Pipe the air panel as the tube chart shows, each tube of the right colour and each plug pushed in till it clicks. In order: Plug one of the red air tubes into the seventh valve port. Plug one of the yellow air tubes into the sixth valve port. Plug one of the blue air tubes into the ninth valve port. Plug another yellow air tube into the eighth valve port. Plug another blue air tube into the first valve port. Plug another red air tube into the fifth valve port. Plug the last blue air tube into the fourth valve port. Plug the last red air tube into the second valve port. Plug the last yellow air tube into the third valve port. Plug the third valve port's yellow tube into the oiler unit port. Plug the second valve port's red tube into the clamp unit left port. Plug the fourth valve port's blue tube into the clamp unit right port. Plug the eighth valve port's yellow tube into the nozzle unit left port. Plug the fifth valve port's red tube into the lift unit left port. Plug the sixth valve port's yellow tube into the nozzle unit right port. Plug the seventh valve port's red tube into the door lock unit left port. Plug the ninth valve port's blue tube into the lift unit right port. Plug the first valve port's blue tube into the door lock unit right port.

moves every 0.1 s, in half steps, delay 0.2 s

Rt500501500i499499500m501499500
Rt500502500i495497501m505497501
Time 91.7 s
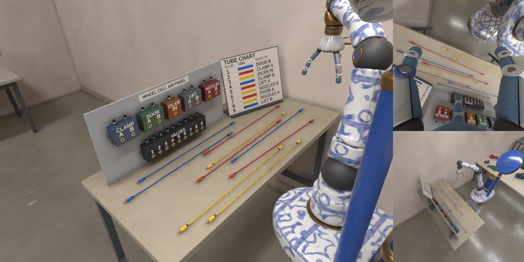C531 R624603510500600499420500440142t500418647i571541647m429541647e617564432

Rt500520506i482489506m518489506
Rt500527507i482489505m518490505
Rt500527506i481489504m519489504
Rt500531501i481490502m519489502
Rt500534495i481490500m519489500
Rt500534492i481490499m519489499
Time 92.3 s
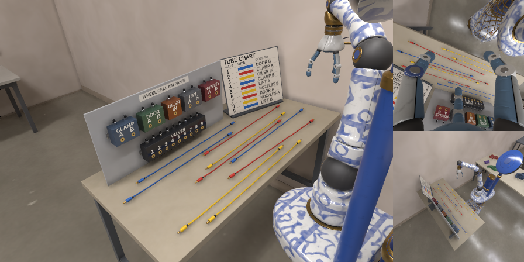C531 R624603510500600499420500440095t500447654i550528652m450529652e617564432

Rt500532488i483490498m517490498
Rt500530484i486492497m514492497
Rt500527480i490494496m510495496
Rt500524477i494496496m506496496
Rt500519479i496497497m504498497
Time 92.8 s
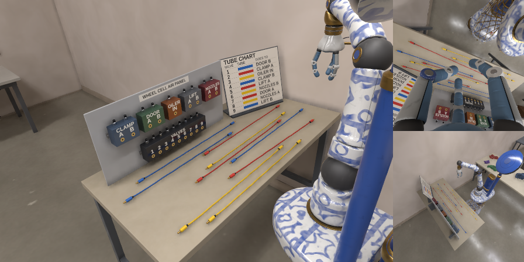C531 R624603510500600499420500440021t500500638i524514650m476514650e617564432

Rt500515482
Rt500509483 B504497503
Rt500505491 B512489511
Rt500501495 B523479521
Rt500500496 B531472528
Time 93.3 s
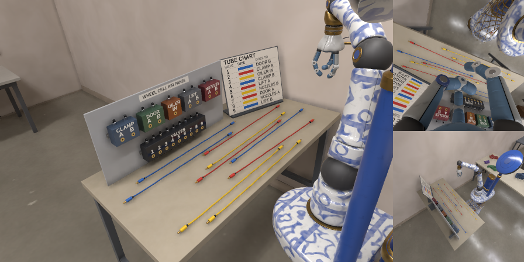C531 R623603511500600500421500439031t500527607i519511647m481511647e616564435

B535470530
Rt500500496 B532472528
Rt500500497 B525478522
B514488513
hold
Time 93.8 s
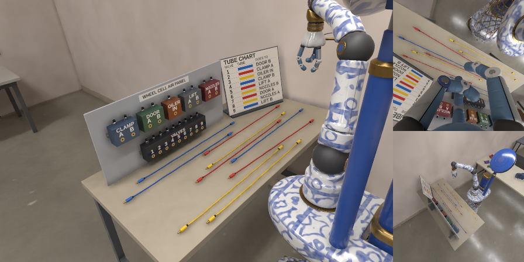C531 R613603535500600499427500431031t500528601i519511647m482511647e614564458

hold
Rt500500501
hold
Rt500500502
hold
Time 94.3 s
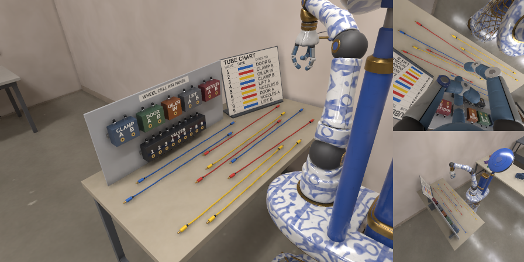C531 R611603537500600499428500430031t500528600i519511647m482511647e613564459

Rt500501502
hold
hold
R500498500
R500488500e500488500
R500472500e500472500
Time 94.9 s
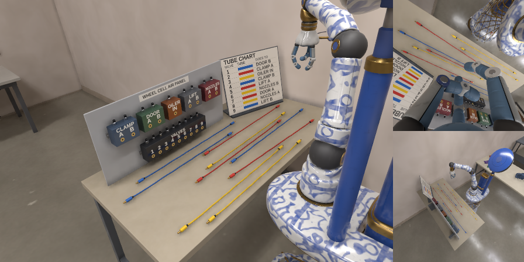C531 R611603537500600499428500430032t500529602i519511647m482511647e613564459

R500460500e500460500
R500460500e500458500
R500468500e500466498
R500484500e500482500
hold
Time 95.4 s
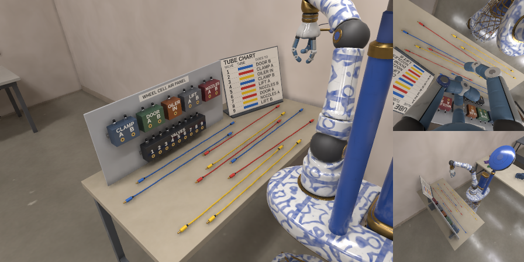C531 R611595537500600499428500430032t500529602i519511647m482511647e613557459

hold
R482518501496518502500
R462540502492538504500
R444558505488554505500
R434566506486564505500
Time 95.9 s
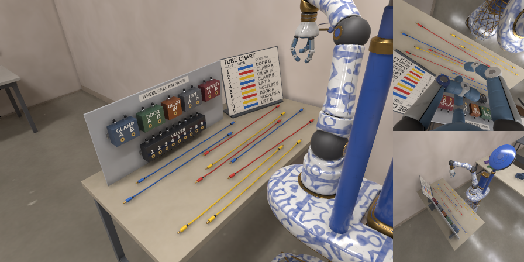C531 R609596537499600498422498437032t500529602i519510647m482511647e613555459

R428570506484568505500
R428572506484568505500
R428572506484570505500
R428572506482570503500
R426572506480568503500
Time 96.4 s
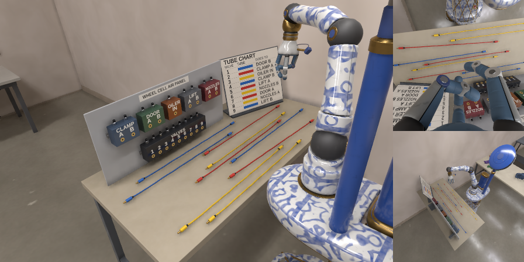C531 R588617538490598486401490500032t500529602i519510647m482511647e611557467

R426572506478568501500
R426570506478568499500
R426570506476566497500
R426570508474566498500
R426570508474566496500e487532551
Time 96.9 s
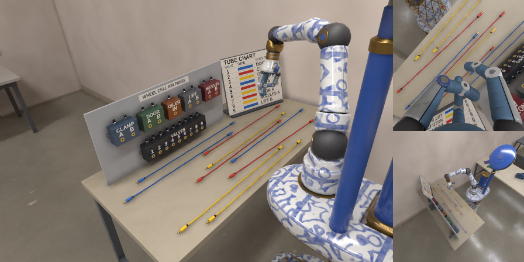C531 R568637540479595475420498560032t500529602i519510647m482511647e608563479

R426570508472564494500
R426570508470564494500
R424570511469564492500
R424568511469562490500
R424570511467560488500
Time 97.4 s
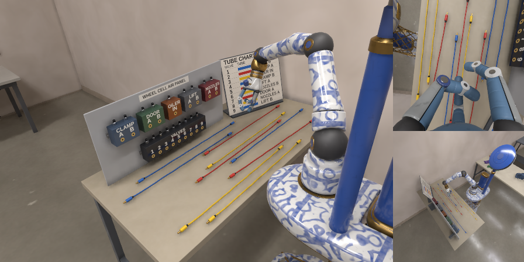C531 R547656541468588465468525592032t500529602i519510647m482511647e602573494

R427570512465558488500
R427570514463558486500
R425570515463558484500
R425570513463556484500
R426570508465554484500
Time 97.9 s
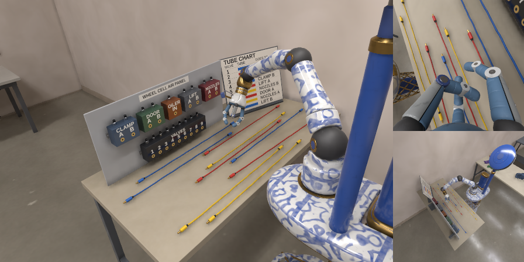C531 R527675544460580456523555580032t500529602i519510647m482511647e589590507

R434570500471544488500
R441566489480532493500
R457554487490518497500
R473536486
R487516491
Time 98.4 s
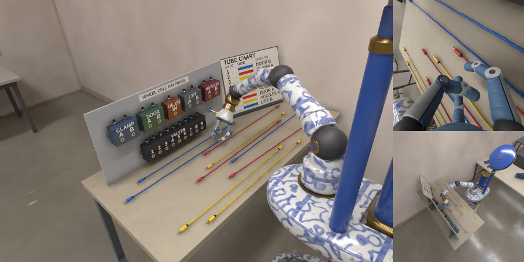C531 R510693542453574453553567552032t500529602i519510647m482511647e579605512

hold
hold
R500500502500502500500
R500500500
hold
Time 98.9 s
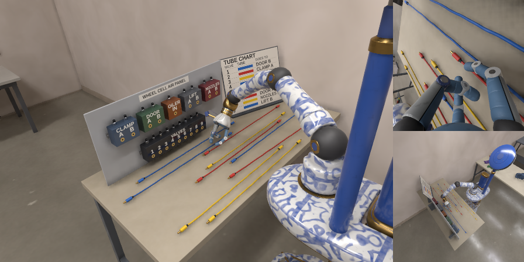C531 R508695541452574453553567552032t500529602i519510647m482511647e578606512

hold
hold
R489516491500498500500
R481532481
R479536479500498500500
R481530481
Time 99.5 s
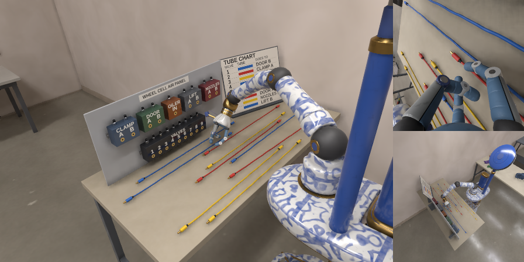C531 R507698539452574453553567552032t500529602i519510647m482511647e577608512

R485526483
R487520487
R494512492
Ri500503501m499503501
Rm498505503
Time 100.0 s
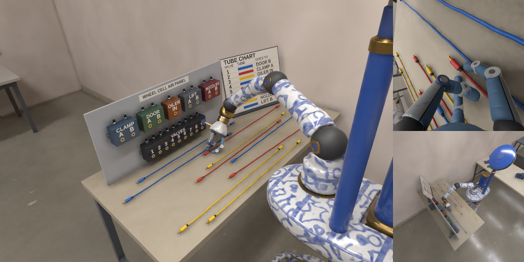C531 R503704536452574453553567552030t500529602i518509646m482509646e574610513

Rm497508503
Ri491499501m499505503
Ri484494492m506499501
Ri482495491m513495496
Ri483493490
Ri486493490m509498496
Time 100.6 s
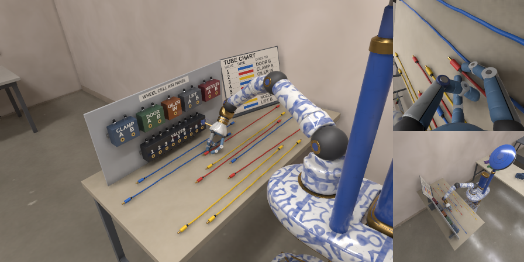C531 R503705535453574453553567553019t500529602i508504643m486506646e574610513

Ri485494490
Ri486496490m510499497
Rt500499499i487497491
Rm511500496
hold
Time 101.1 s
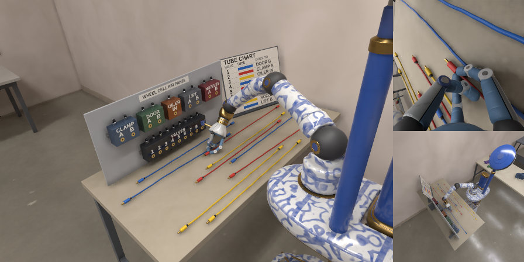C531 R503705535453574453553567552016t500529602i505501641m487502645e574611513

Rt500500501
hold
hold
Ri486495491m518496490
Rt500500498
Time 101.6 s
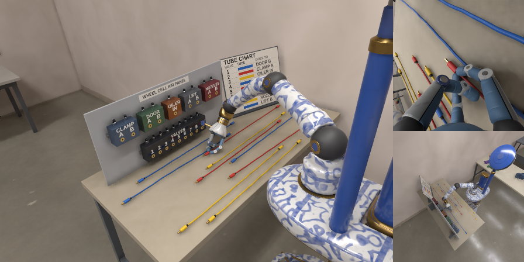C531 R503705535453574453553567552015t500528602i505501641m487502645e574611513

hold
Rt500500498i485497491m516498492
hold
hold
hold
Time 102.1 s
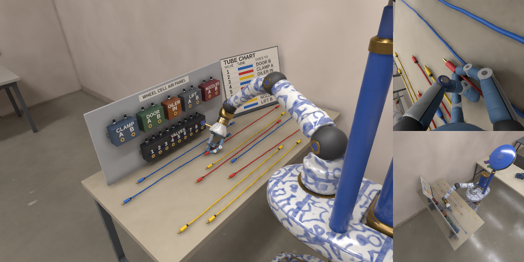C531 R503705535453574453553567552014t500528600i506499641m488500644e574611513

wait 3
R502474502
R506448504500504500500
R508440502500516500500e527446488
R508450498500528500500
R506460494500534498500
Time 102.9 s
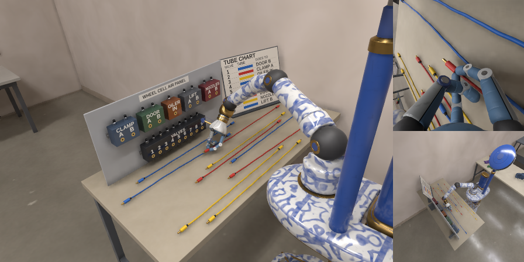C531 R503698536451574454554567551014t500528600i506499641m488500644e577603511

R506468492500534498500
R506470492500536498500
R506472492500536498500
R504472492500536498500
R504474492500536498500
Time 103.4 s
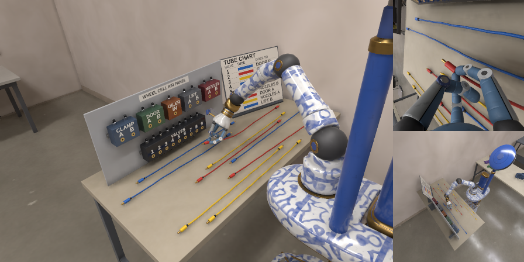C531 R504688535440575472568566531014t500528600i505499641m488500644e584587504

R504478492500536498500
R502480496500536498500
R500484498500536498500
R500488498500536498500
R498490498500536498500
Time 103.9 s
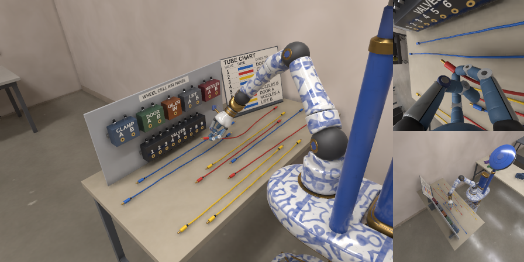C531 R505682534436576494576565506014t500528600i505499641m488500644e588576495

R496492500500536498500
R496496502500538498500
R496498504500538498500
R496500504500536498500
R494500502500536498500
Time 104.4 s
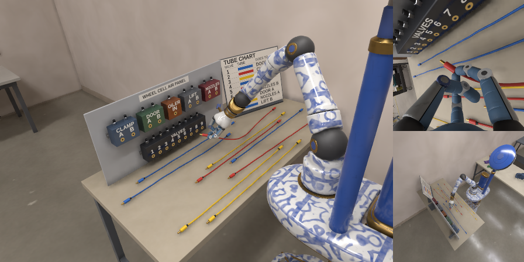C531 R504680535438577516575564480014t500528600i505499641m488501644e589572491

R496500504500536498500
R496498504500536498500
R492500506500536498500
R487504509500536500500
R475514522500528500500
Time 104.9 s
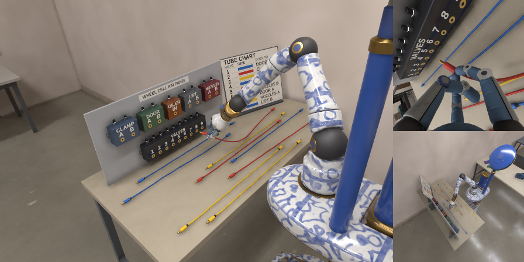C531 R503680536449578535565562456014t500528600i505499641m488501644e591575495

R466522534500520500500
R466526534
R474520528500504500500
R487510517
hold
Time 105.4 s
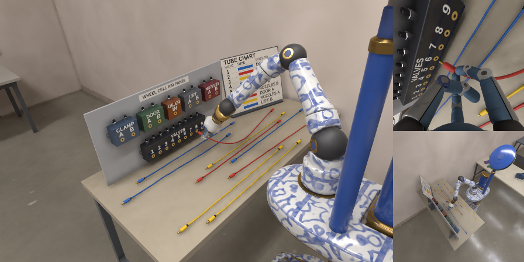C531 R496686544457579544555562444014t500528600i505499641m488501644e583583500

R498500500
hold
hold
hold
R494506504494508492500
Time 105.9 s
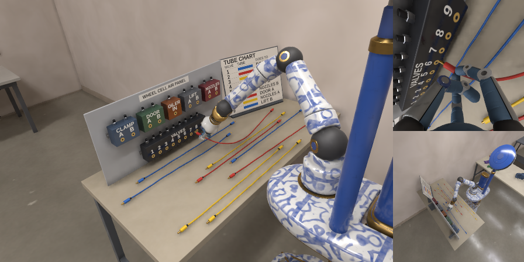C531 R495686545457579544555562444014t500528600i505499641m488501644e583584501

R487512511487514487500
R481516513483516483500
R485516515481516483500
R483514515485512487500
R481508515491508490500
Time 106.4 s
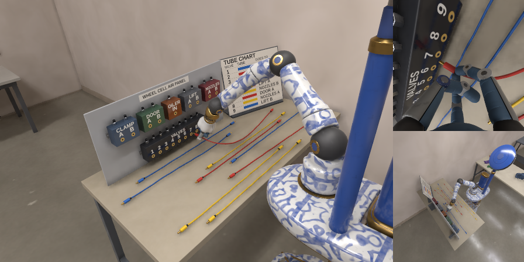C531 R492690548471588539554548431014t500528600i505499641m488501644e576589503

R487502509496504496500
hold
hold
hold
hold
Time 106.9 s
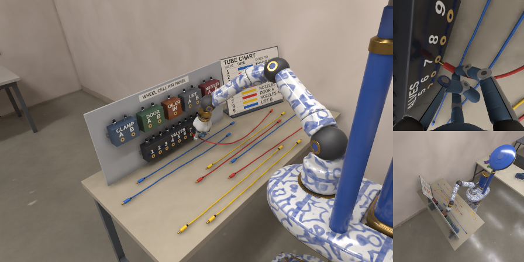C531 R490691550476590536554543427014t500528600i505498641m488501644e573594504

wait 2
R500502502498502498500
R498502506496504496500
R494500508
R492500508
R492500506
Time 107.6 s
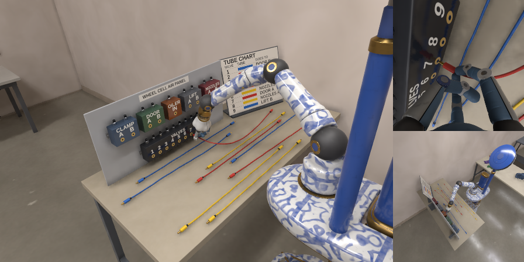C531 R489692551478591534553541426014t500528600i505498641m488501644e572596505

R494498506
R491496511
R485494515
R481494519
R479494521
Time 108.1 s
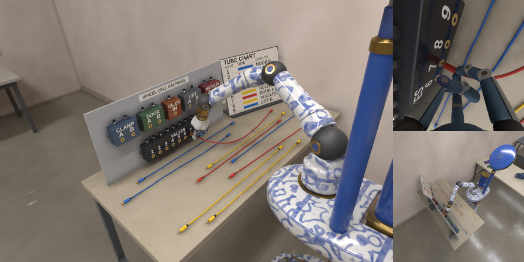C531 R487691553478591534553541426014t500528600i505501642m489503645e570598506

R479496521t500500501i485493489m515493491
R481500521t500500502i484490488m514489491
R487500517t500500502i484491489m514491491
R491500513
R498502504t500500499
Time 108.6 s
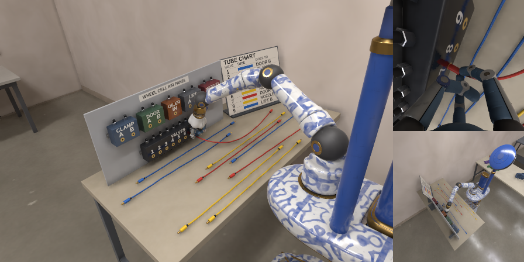C531 R485690555479592534553540425019t500528602i507507643m490510645e568601506

R506502496t500500498
R513506489
R515506485
R511504489
Rt500500501i485500492m515500493
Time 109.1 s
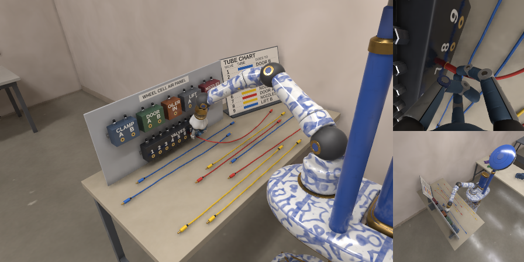C531 R486691554478591535553541426014t500528600i505499642m489503644e569599506

Ri486502492
R504498496t500500502m516502493
hold
hold
hold
hold
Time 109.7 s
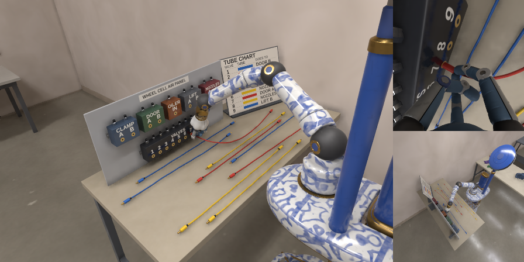C531 R487692553478591535553541426015t500528602i505496641m488500644e570598506

Rt500500498i509505502m493504499
Ri508504500
Rt500500499i508504500m492504499
Ri510508503m491507501
Rt500500501i509509505m496506503
Rt500500502i505508505m500505504
Rm503503503
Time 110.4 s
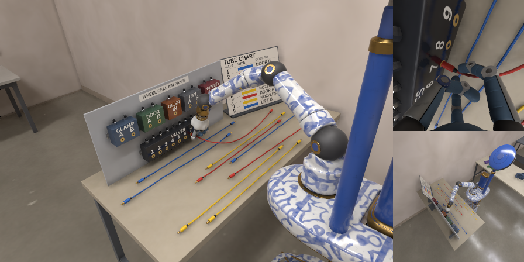C531 R488691553478591535553541426025t500528601i514501642m481504643e570597505

Ri499502501
Ri499501500
hold
hold
hold
R511478489
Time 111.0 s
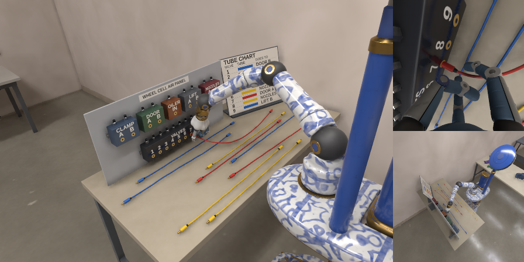C531 R487691553478591535553541426031t500528603i518510646m481510647e570597506

R523454477500498502500
R532446466500488504500
R534454464500478504500
R528474470500470504500
R523492477502466506500
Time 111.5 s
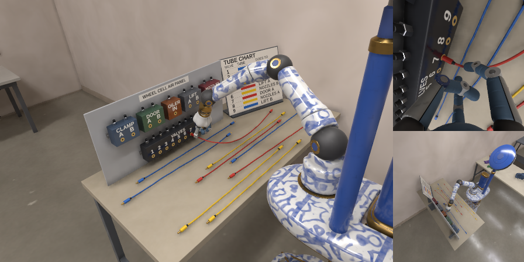C531 R491684548475591534555542428031t500528603i518510646m482510647e576589503

R519500479502464506500
R519502479502462506500
R519502479502462506500
R519502481502462506500
R521502481502462506500
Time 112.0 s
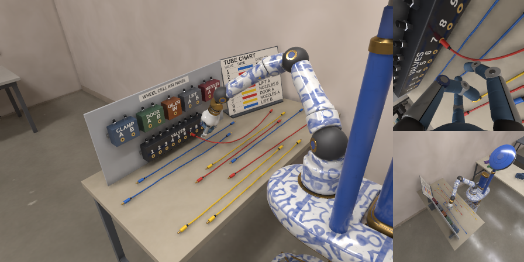C531 R498681541460588525573547451031t500528603i518510646m482510647e593586504

R519502481502462506500
R519504479502464506500
R519506481500464506500
R519506481500462506500
R517506483500462508500
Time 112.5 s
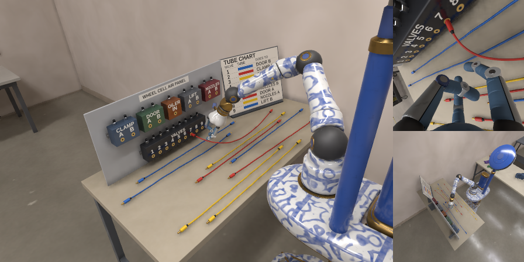C531 R503681535449585512583552480031t500528603i518510646m482510647e608594509

R517508483498462508500
R517510483498462506500
R517510483498462506500
R517510483498464506500
R517512483496464506500
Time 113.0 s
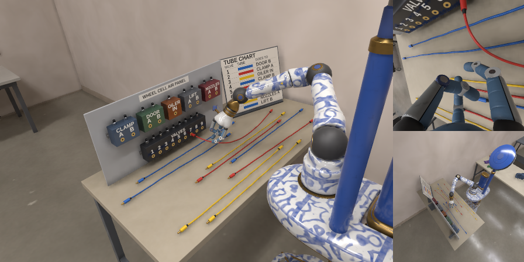C531 R507683529443582492581557509031t500528603i518510646m482510647e620611515

R515512483496462506500
R515512483498462506500
R515512483498464506500
R517512483496464506500
R513514483496464506500
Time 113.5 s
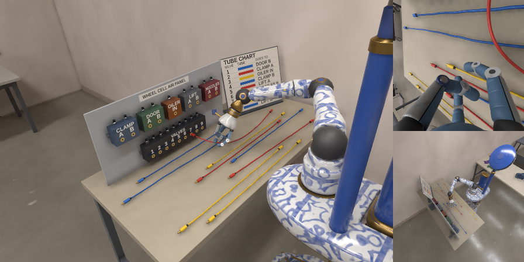C531 R512686524445578471570562534031t500528603i518510646m482510647e623626517

R503526476498466506500
R492538468498470504500
R484540471498482502500
R483534479
R489518487500498500500
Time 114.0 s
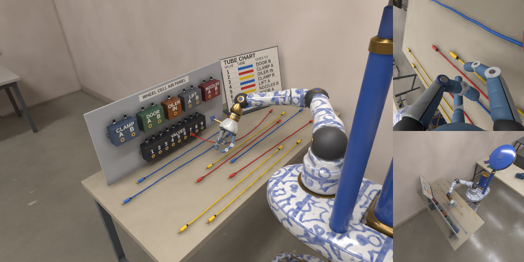C531 R513693517452574453554567552031t500528603i518510646m482510647e619637518

hold
hold
hold
hold
R487514491
R477528481
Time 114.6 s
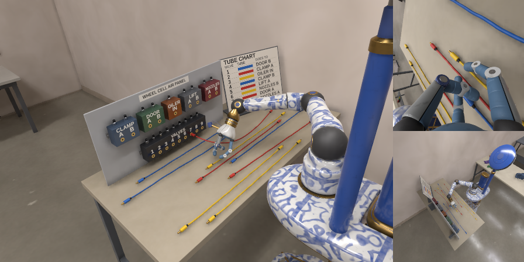C531 R511697514453574453553567552031t500528603i518510646m482510647e618638519

R475530479
R479526481
R485522485
R487518487
R494510492
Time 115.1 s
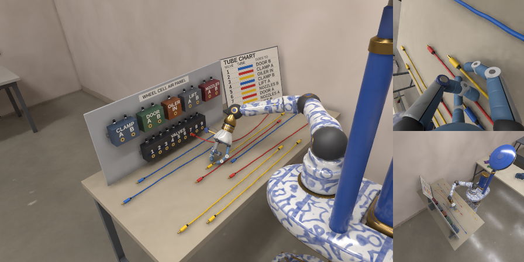C531 R506703510453574452553567552031t500528603i518510646m482510647e613642519

Ri501503502m499504502
Ri502506503m498507503
Ri503509504m498510503
Ri490500501m510501501
Ri484494493m517495492
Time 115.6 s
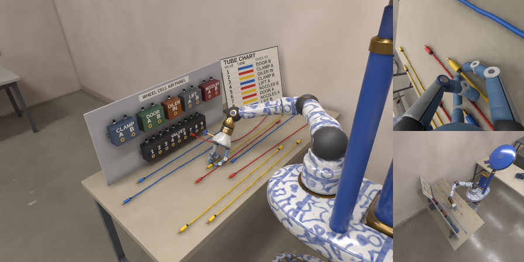C531 R505704509453574453553567552028t500528603i517508646m483508646e612642519

Ri485495492
Ri489496493m512497492
Rm510499495
Ri488498495m509500496
Ri487498494
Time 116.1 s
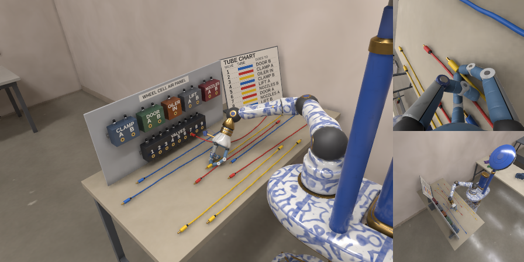C531 R505705508453574453553567552016t500528603i509504643m491503643e612642519

hold
hold
hold
Rt500499498i485493490m515494491
hold
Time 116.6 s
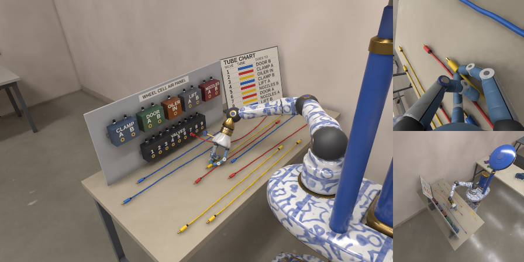C531 R505705509453574453553567552016t500528603i509504643m490503643e612642519

Rt500500499m515495491
Ri485497491m515499492
Ri485498492m514500493
Rt500500501
hold
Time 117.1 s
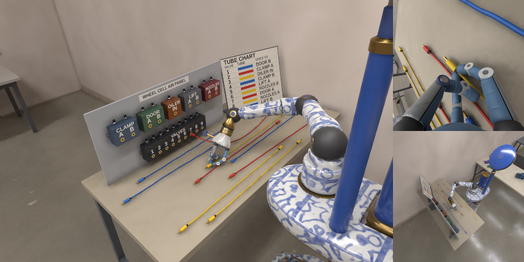C531 R504705508453574453553567552015t500528601i509500642m491500642e612642519

hold
hold
hold
R502474504
R504448506502504500500
R502442508502516500500
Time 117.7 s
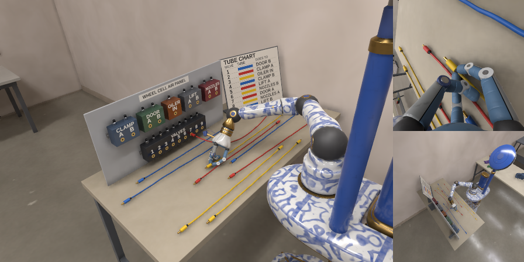C531 R505703509453574453553567552015t500528602i509500642m491500642e613641519

R499452510500528500500
R495462512500534500500
R493468510500536498500
R492472508500536498500
R491474511500536500500
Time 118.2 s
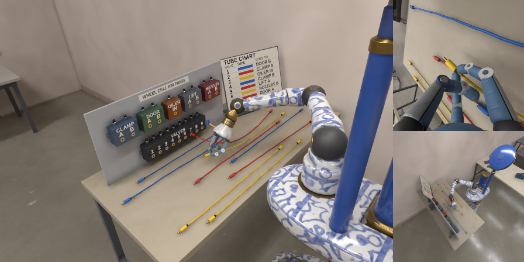C531 R504691512443575467565566538015t500528602i508500642m491500642e618629518

R491474511500536500500
R491474511500538498500
R493478510500538498500
R491482511500536500500
R491486513500536500500e466414472
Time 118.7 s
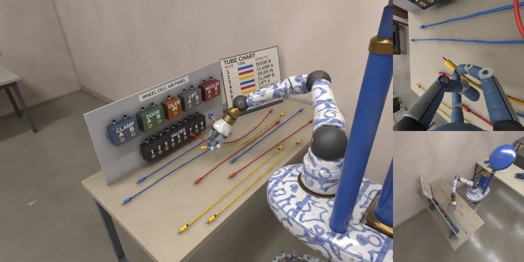C531 R501684516437576486574565517015t500528602i508500642m491500642e619614516

R491488515500536498500e450404463
R491492515500538498500e429392448
R489494515500538498500e410388433
R491494515500534498500e412410435
R493496512500532498500e456464471
